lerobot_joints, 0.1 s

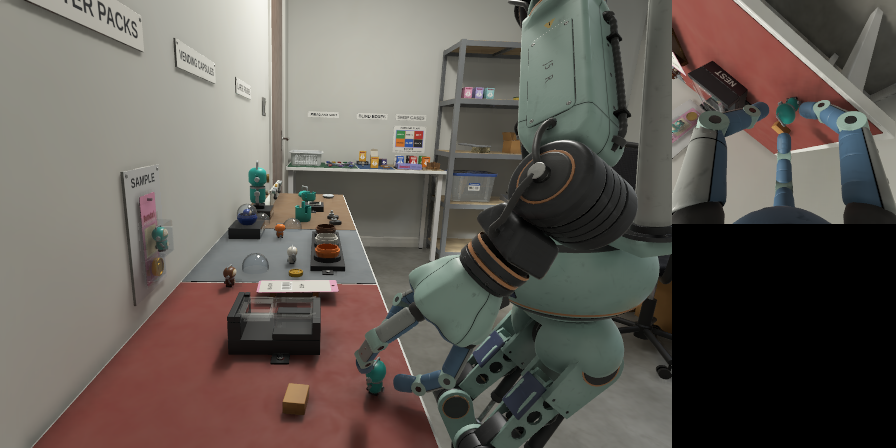R joints -61 51 85 -58 55 9, 383 440 45, 53 -27 -80, 4 95 -29, 40, tips 0 -28 147, 24 14 146, -24 14 146. Torso joints 259. Base. Camera 460 822 295, -4 -97 -24, -100 4 3
{"j1.pos": -60.8, "j2.pos": 50.7, "j3.pos": 85.2, "j4.pos": -58.0, "j5.pos": 55.3, "j6.pos": 8.9, "grip.pos": 28, "thumb_x.pos": 0.0, "thumb_y.pos": -27.8, "thumb_z.pos": 146.8, "index_x.pos": 24.3, "index_y.pos": 14.2, "index_z.pos": 146.4, "middle_x.pos": -24.5, "middle_y.pos": 14.4, "middle_z.pos": 146.5, "t1.pos": 259.5, "forward.pos": 0.0, "left.pos": 0.0, "turn_left.pos": 0.0}

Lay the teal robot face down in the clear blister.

{"j1.pos": -60.0, "j2.pos": 51.4, "j3.pos": 85.1, "j4.pos": -58.8, "j5.pos": 54.4, "j6.pos": 9.2, "grip.pos": 28, "thumb_x.pos": 0.0, "thumb_y.pos": -27.5, "thumb_z.pos": 146.9, "index_x.pos": 24.7, "index_y.pos": 14.4, "index_z.pos": 146.5, "middle_x.pos": -24.6, "middle_y.pos": 14.3, "middle_z.pos": 146.4, "t1.pos": 259.5, "forward.pos": 0.0, "left.pos": 0.0, "turn_left.pos": 0.0}
